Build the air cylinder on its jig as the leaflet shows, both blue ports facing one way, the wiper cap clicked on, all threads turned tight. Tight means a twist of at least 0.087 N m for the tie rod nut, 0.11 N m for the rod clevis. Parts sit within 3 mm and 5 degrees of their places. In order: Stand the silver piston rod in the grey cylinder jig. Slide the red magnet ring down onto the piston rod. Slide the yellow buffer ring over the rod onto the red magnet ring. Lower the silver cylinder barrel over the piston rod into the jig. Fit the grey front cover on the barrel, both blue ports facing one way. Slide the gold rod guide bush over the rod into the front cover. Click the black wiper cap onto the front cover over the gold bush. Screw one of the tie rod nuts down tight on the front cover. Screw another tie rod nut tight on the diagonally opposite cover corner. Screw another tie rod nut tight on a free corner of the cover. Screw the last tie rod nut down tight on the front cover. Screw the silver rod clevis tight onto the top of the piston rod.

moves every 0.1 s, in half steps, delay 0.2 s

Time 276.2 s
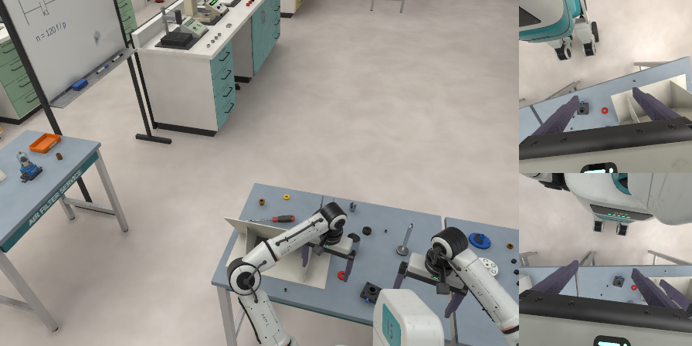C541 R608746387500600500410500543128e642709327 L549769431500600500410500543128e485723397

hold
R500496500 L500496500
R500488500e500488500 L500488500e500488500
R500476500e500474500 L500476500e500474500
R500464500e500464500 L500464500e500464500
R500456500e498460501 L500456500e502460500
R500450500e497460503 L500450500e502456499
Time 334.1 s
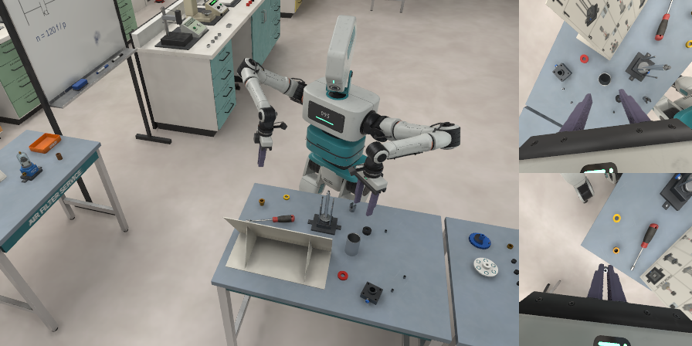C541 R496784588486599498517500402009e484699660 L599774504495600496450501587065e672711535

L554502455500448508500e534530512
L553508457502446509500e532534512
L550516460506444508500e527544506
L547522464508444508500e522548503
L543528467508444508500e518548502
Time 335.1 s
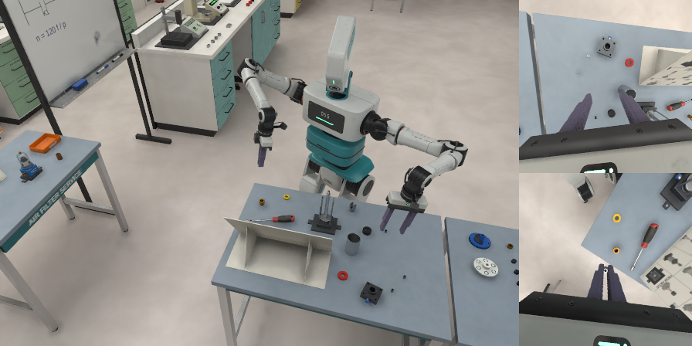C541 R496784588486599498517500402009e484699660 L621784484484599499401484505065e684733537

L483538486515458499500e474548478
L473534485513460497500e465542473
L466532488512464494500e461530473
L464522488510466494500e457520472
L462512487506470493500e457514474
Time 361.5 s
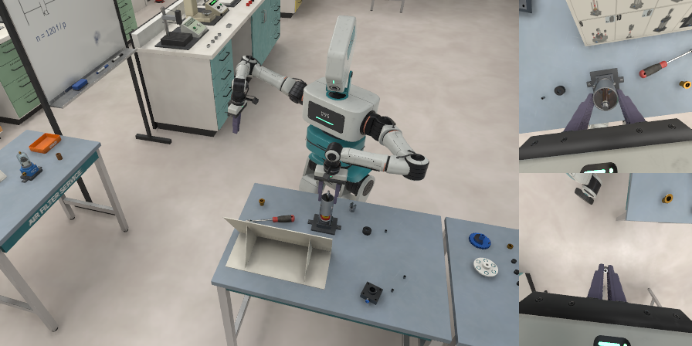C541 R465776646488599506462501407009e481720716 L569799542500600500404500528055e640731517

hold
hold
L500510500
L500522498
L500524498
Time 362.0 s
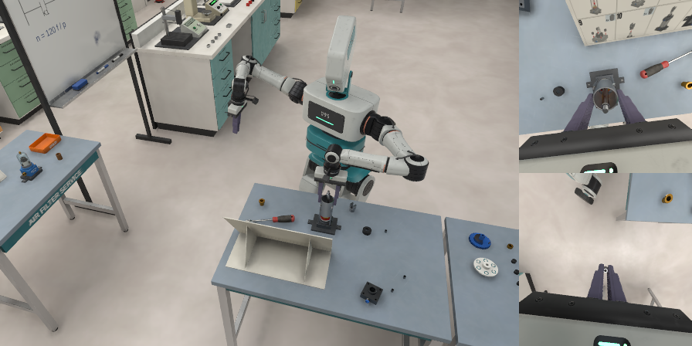C541 R465776646488599506462500407009e481720716 L569800541500600500404500528055e640732517

L500520498
L500520500
L500518500
L500516502
L500516502
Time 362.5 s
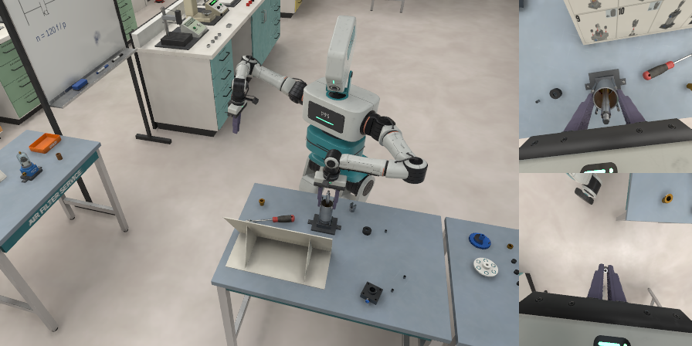C541 R465776646488599506462500407009e481720716 L569807541500600500404500528055e640735517

L500516502
L500514500
L500510500
L500506500
hold
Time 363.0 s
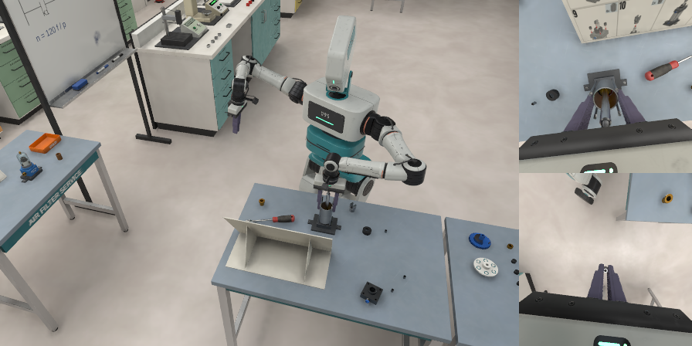C541 R465776646488599506462500407009e481720716 L569811542500600500404500528055e640737517

hold
L502500500500500500514
hold
hold
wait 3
L500492500
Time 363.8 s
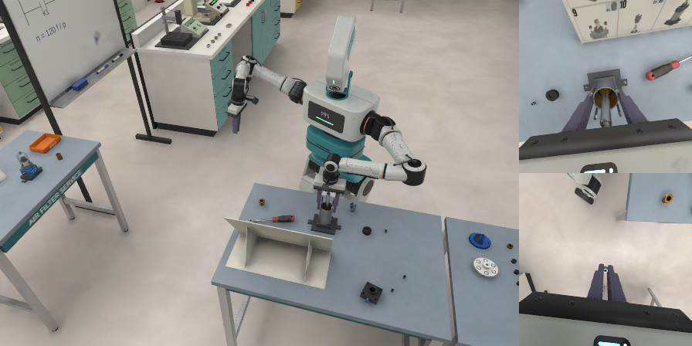C541 R465776646488599506462500407009e481720716 L569812542500600500404500528069e640737517

L500476500
L498450500
L498422500e499464504
L500406500e503456505
L500398500
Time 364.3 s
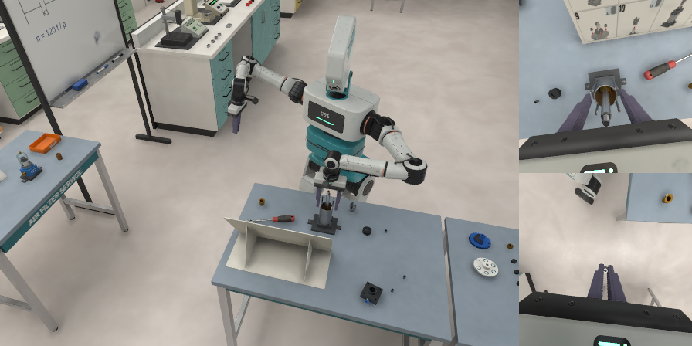C541 R465776646488599506462500407009e481720716 L569806542500600500404500528069e640735517

L503412495
L506438485500502498500
L515466462500506498521
L527492428500508500500
L535510401500510500500
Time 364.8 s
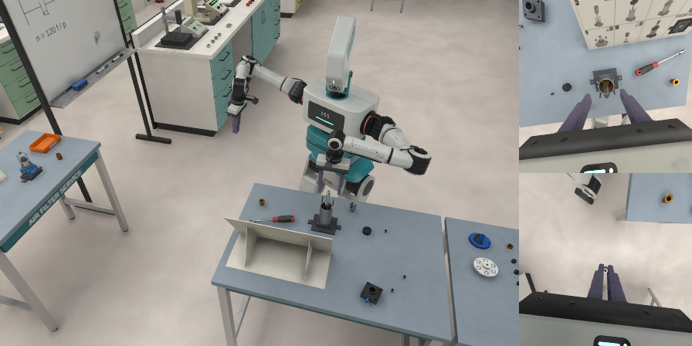C541 R465776646488599506462500407009e481720716 L570782540500600500404500529069e641725518

L542524391500510500500
L540532388498510500500
L540536390498510500500e531514507
L540538390498510500500
L540540390498510500500
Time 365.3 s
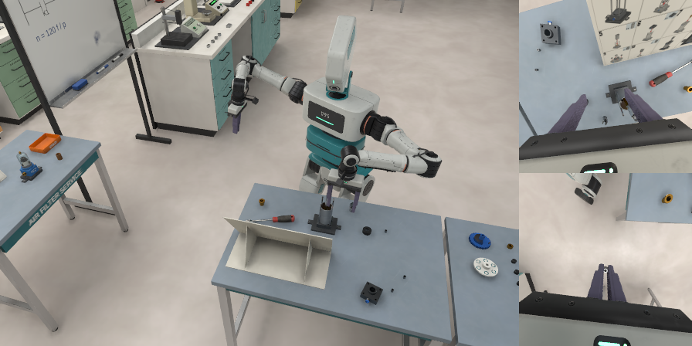C541 R465776646488599505462500407009e481720716 L579785514500600501407500537090e653731520

L540546390498508500500
L539548392498508500500
L537548394498510501500
L537550394496510501500
L536556396496510499500
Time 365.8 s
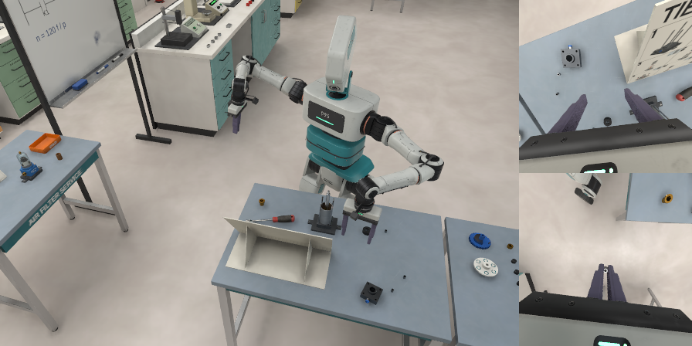C541 R465776646488599505462500407009e481720716 L590796484500600502411499545090e655735520

L534560397496510499500
L531560409496508499500
L525558426496508499500
L514552450
L503540476
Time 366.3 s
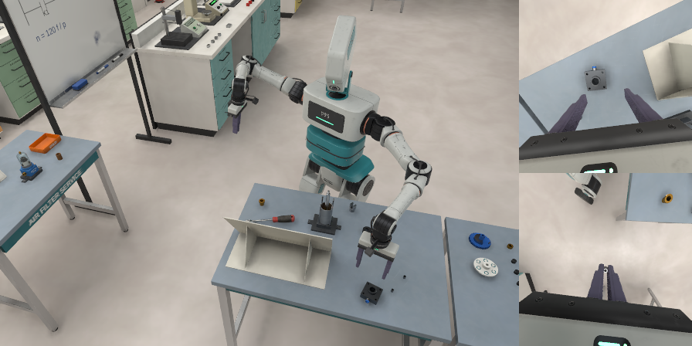C541 R465776646487599506462500407009e481720716 L602813455500600502416499554090e640742517

L498528491498502501500
L499518498
L498510500498500500500
hold
hold
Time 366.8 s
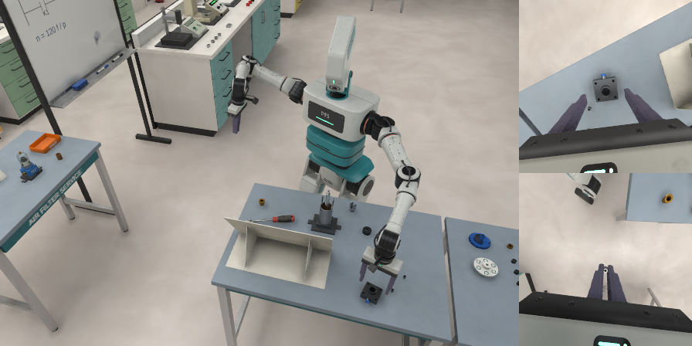C541 R465776646488599506462500407009e481720716 L603822450499600501417499556090e636745516

hold
L500520500
L498542500
L498554500
L498554501
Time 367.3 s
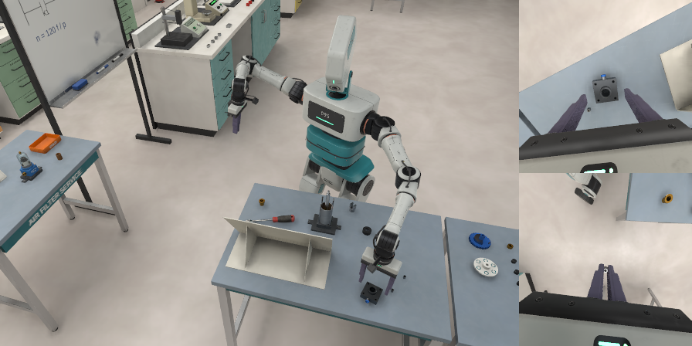C541 R465776646488599506462500407009e481720716 L603824450500600500417500556090e637746516

L500542500
L500526500500500500460
L500514500500500500460
L500508500500500500460
L500504500500500500460
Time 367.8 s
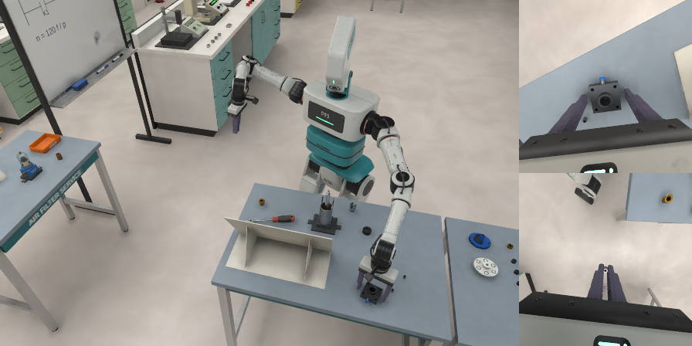C541 R465776646488599506462500407009e481720716 L602836450500600501417500556090e632752517

L500502500500500500460
L500502500500500500490
L500502500498500500490
L500502500500500500490
hold
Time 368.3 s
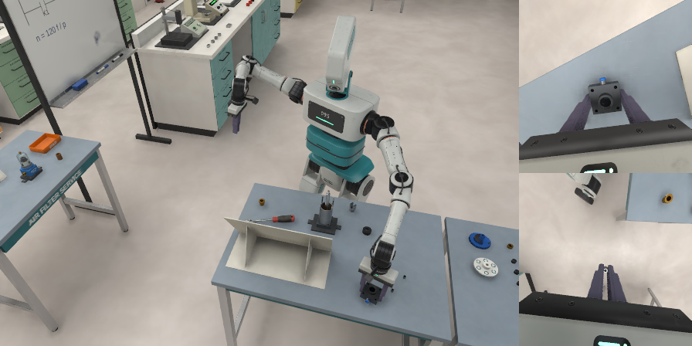C541 R465776646488599506462500407009e481720716 L602837450500600500417500556065e632753517

hold
hold
hold
L500484500500502500500
L497462505500510500500
L490440526498532500500e554458498
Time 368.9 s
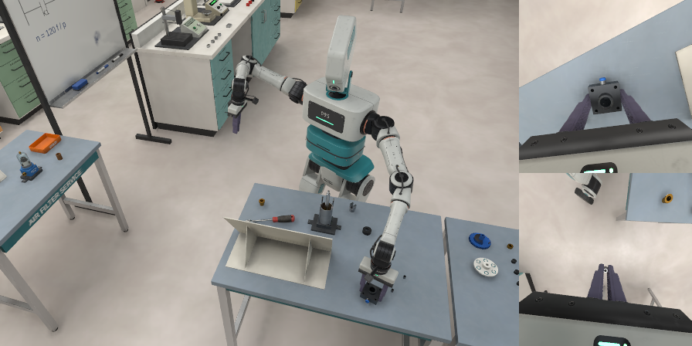C541 R465776646488599506462500407009e481720716 L602837450500600501417500556065e632753517

L482426551500556500500e569450504
L475422572502570500500
L469422583502578500500
L467428591502578500500
L466428595502578500500
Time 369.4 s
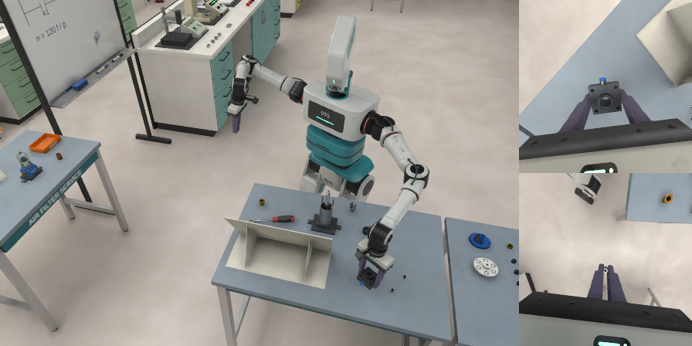C541 R465776646488599506462500407009e481719716 L599821460500600499444501583065e646743518

L465430597502578500500
L463432596502578500500
L463436596502580499500
L463436598502580499500
L463438600502580500500
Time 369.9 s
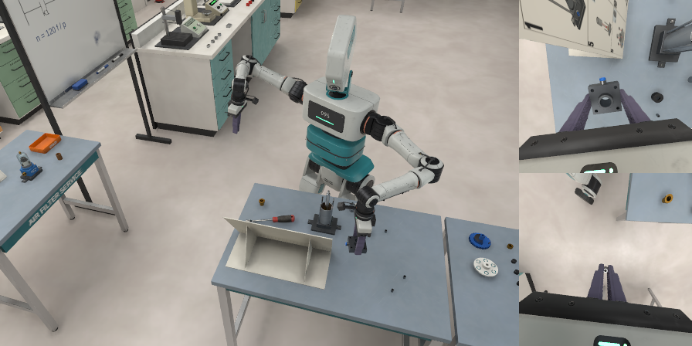C541 R465776646488599506462501407009e481719716 L589802486500600499516501599065e657737520

L463440600502580500500e482478496
L463442600502582499500e473474494
L460444602502584499500e459470493
L460448604502588500500
L462452604502590500500
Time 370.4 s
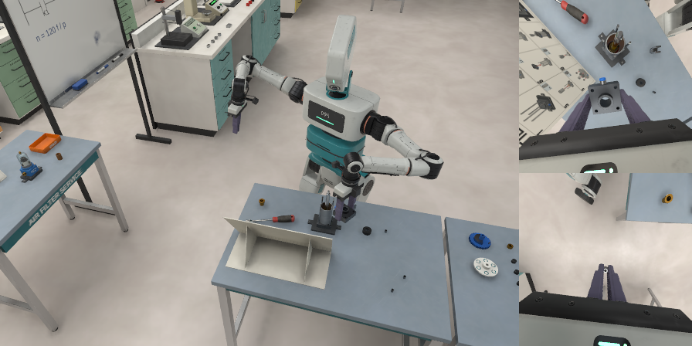C541 R465776646488599506462501407009e481720716 L580786514500600499580501560065e653732520

L464468592502584500500
L471486573502574500500
L483504545502548500500
L494514519500522500500
L497514503500510500500
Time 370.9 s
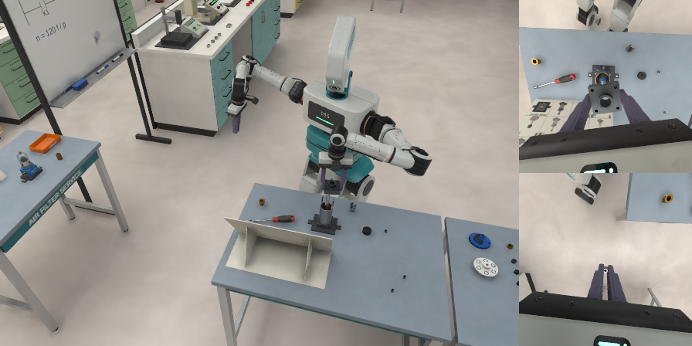C541 R465776646488599506462501407009e481720716 L570776539500600500599500484065e640727518

L498508500
L500502502502502500500
L500500502
hold
hold
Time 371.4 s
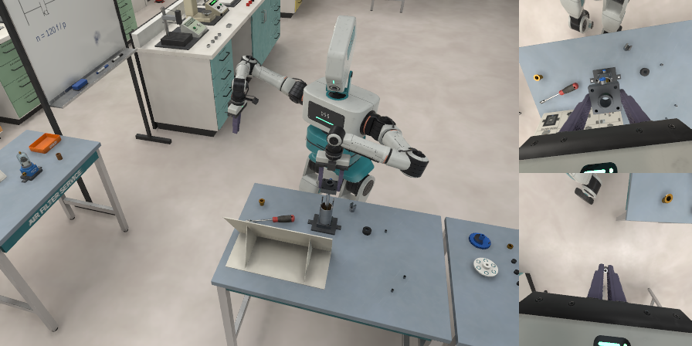C541 R465776646488599506462500407009e481720716 L569779542500600500596500472065e639728518

hold
L500512500
L500526502498498500500
L500528502e502506499
L500524502500500500500e504504499
L502518500e502504500
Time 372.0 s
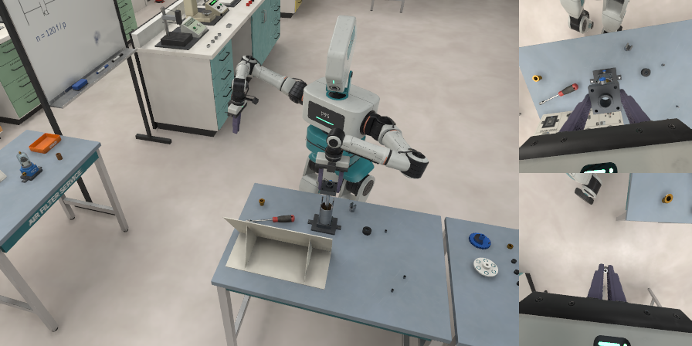C541 R465776646488599506462500407009e481720716 L569782542500600500596500473065e639729517

L500510500
hold
hold
hold
L500514498
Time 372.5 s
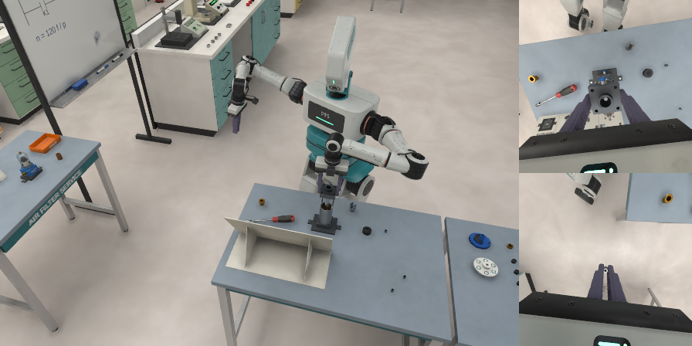C541 R465776646488599506462501407009e481720716 L569787542500600500596500473065e639730517

L500530498500502500500
L502538500
L500540500
L500534500
L500524500
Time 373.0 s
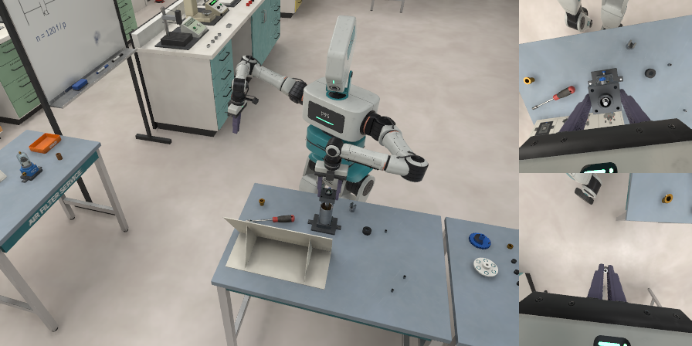C541 R465776646488599506462500407009e481720716 L569794542500600500596500472065e639733517

L500518500
L500516500
L500520500
L500524500
L500524500
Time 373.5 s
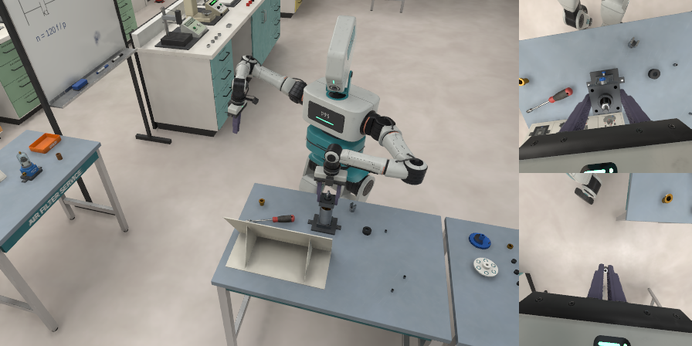C541 R465776646488599506462500407009e481720716 L569801542500600500596500472065e640736517

L500518500
L500512500
L500506500
hold
hold
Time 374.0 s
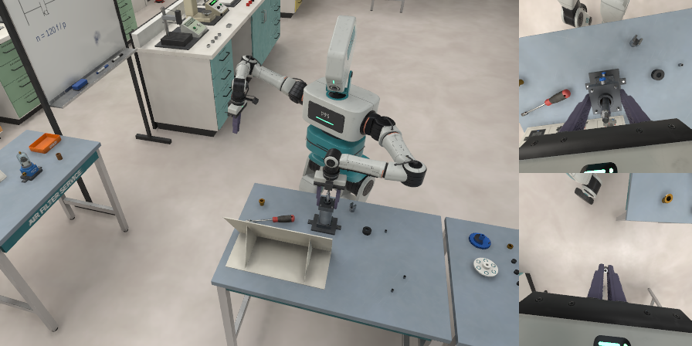C541 R465776646488599506462500407009e481720716 L569806542500600500596500472065e640738517

L500500500500500500514
hold
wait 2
L500498500
L502486500
L500468500
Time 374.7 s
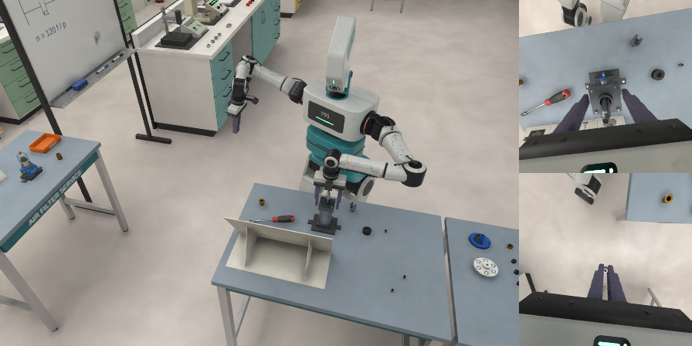C541 R465776646488599506462500407009e481720716 L569806542500600500596500472079e640739517

L500444500e500470502
L500424500
L500410502
L497408503
L482428508
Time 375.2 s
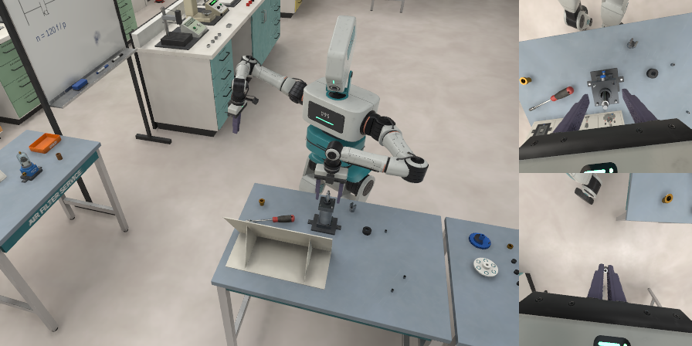C541 R465776646488599506462501407009e481720716 L569794542500600500596500472079e640733517

L463454518500500500474
L433482534
L408506544e393482510
L396524550e387490517
L396536552e390500524
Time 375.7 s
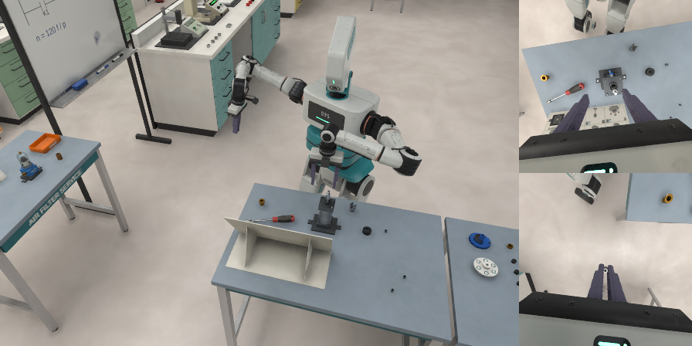C541 R465776646487599506462501407009e481720716 L560778546500600500596500472073e628725518

L398544550
L400550549
L401556547
L401560545
L406564544
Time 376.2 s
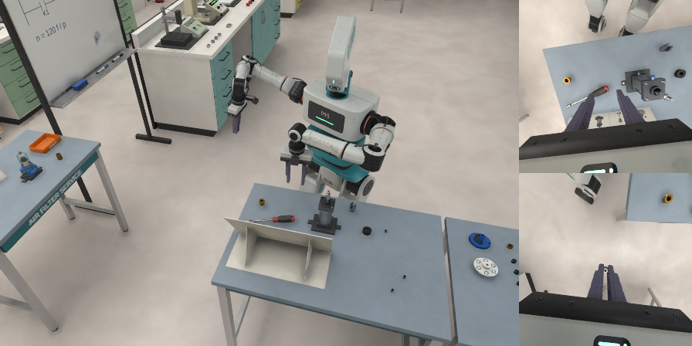C541 R465776646487599506462501407009e481720716 L532787560501600500596499472053e598726525

L410570545
L412576541
L418582536500500502500
L434582530
L454576520
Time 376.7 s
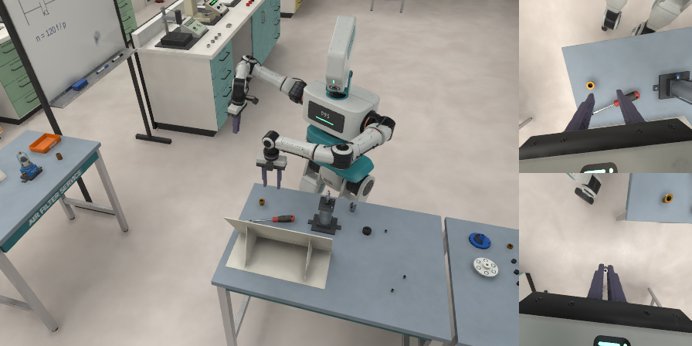C541 R465776646487599506462501407009e481720716 L507806573501600500596499472053e574736541

L477558509
L492540500
L497524497
L500514500
L500506500
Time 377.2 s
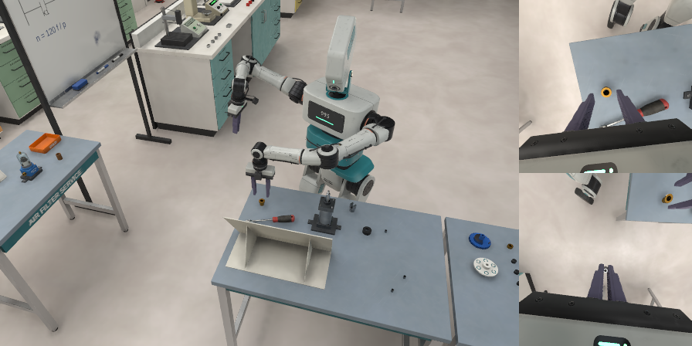C541 R465776646488599506462500407009e481720716 L496823578501600500596499472053e566746552

hold
hold
hold
L501520496
L502538492
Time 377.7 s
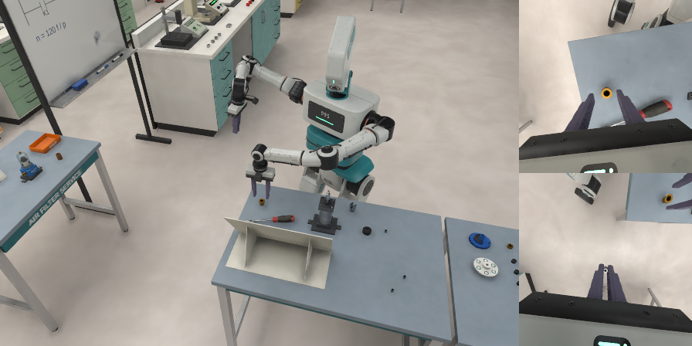C541 R465776646488599506462500407009e481720716 L496825578500600500596500472053e566747552

L501534494
L501522496500500500460
L500514500500500500460
L500510500500500500460
hold
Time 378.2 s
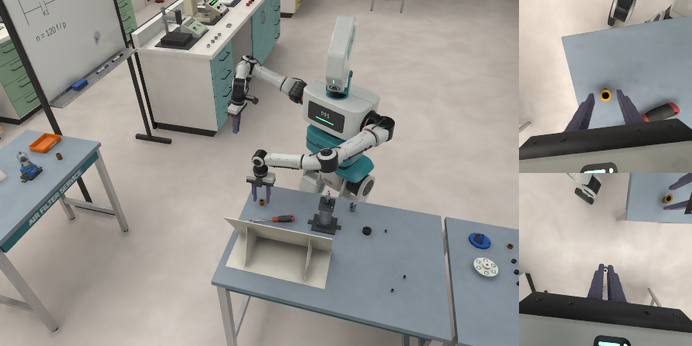C541 R465776646488599506462500407009e481720716 L496832576500600500596500472053e566750553

L500500500500500500460
L500500500500500500471
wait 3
L502480500
L507458497
L524438487
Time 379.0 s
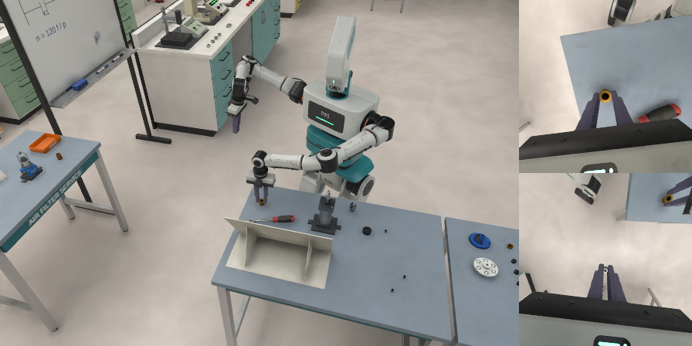C541 R465776646488599506462500407009e481720716 L496833576500600500596500472029e566751553

L545424473
L564418463
L577418458
L582420455
L585424454
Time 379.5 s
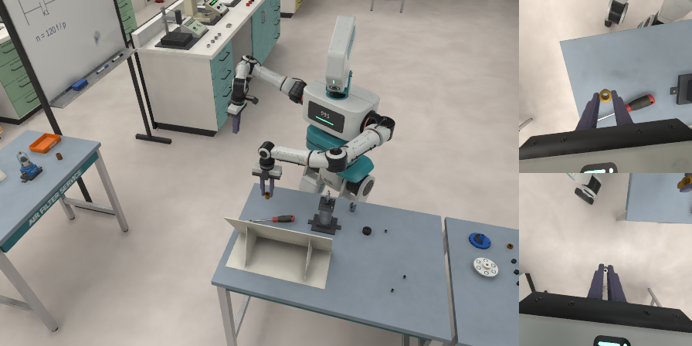C541 R465776646488599505462500407009e481720716 L505816571499600500596501472029e574741541

L587426452500500498500e582458449
L587428450e586456456
L589430451
L589432451
L590434449
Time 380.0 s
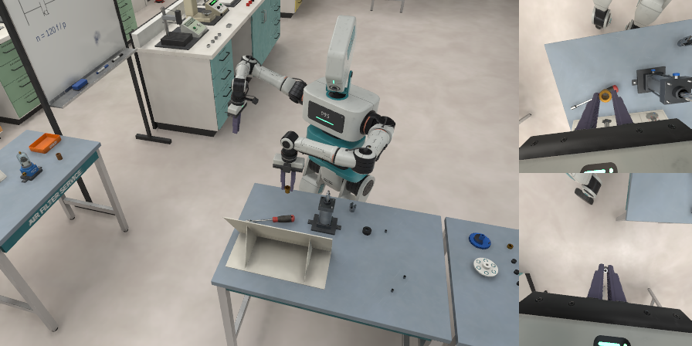C541 R465776646488599506462500407009e481720716 L529795558499600500596501472029e597729525

L592438449
L596444448
L594450450
L578466456
L559486468
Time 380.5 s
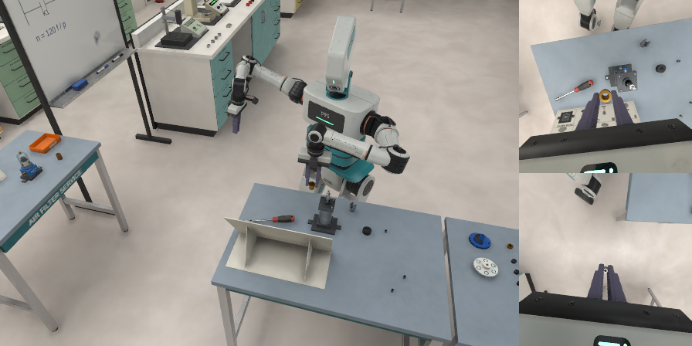C541 R465776646488599505462500407009e481720716 L554777544499600500596501472029e624724518

L533504481
L514516493
L505516497e510500500
L500510498
hold
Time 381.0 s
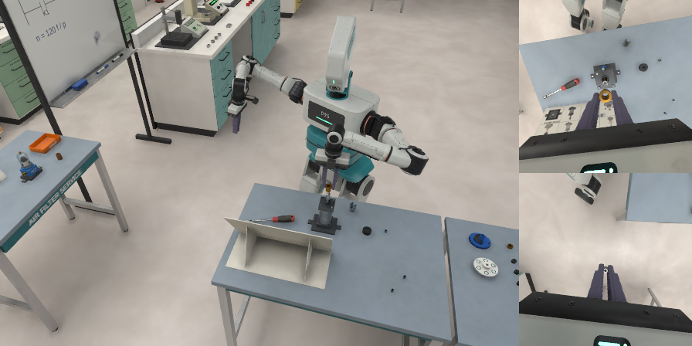C541 R465776646488599506462500407009e481720716 L567774537500600500596500472029e638726518

hold
L500500500
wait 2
L505504515
L508508527
L508516520
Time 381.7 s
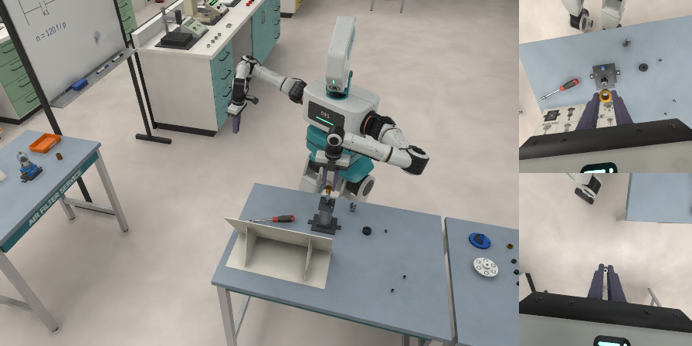C541 R465776646488599506462501407009e481720716 L568776538500600500596500472029e638725518

L504526509
L501530502
L500532500
L500544500
L500552500
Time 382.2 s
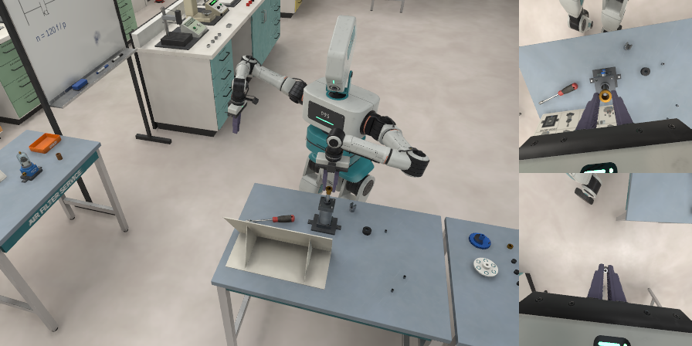C541 R465776646488599506462500407009e481720716 L569783541500600500596500472029e639728518

L500544500
L500532500
L500528500
L500526500
L500520500
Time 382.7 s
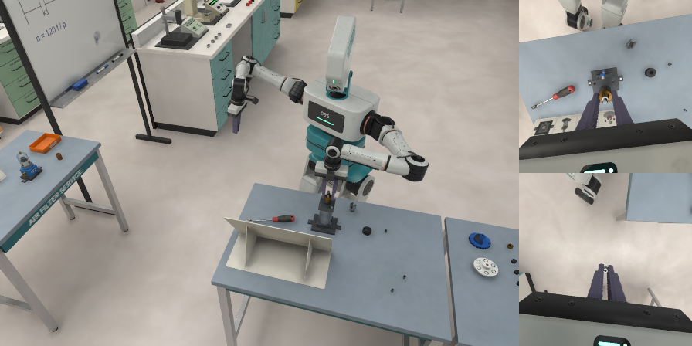C541 R465776646488599506462500407009e481720716 L569794541500600500596500472029e640733517

L500512500
L500506500
hold
hold
L500502500500500500515
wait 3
